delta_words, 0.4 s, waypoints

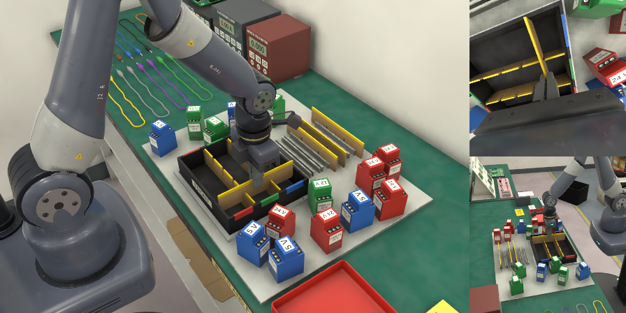R -2 681 710, -1 100 0, 52 0 -85, 2. Base. Camera 756, -5 65 76, 100 7 0

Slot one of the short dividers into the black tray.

R down 22 tipaway 0 open 15 B499500500
